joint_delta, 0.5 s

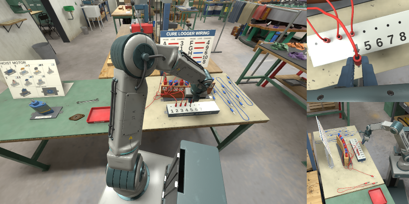R joints 84 25 -47 109 42 45 -73, -184 -458 169, -1 -32 -95, -99 -14 6, 12. Torso joints 530. Base. Head -77 47. Camera -59 72 681, 15 -66 -73, -97 -22 0

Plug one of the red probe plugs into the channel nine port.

R737593619372726535307488 B500500500
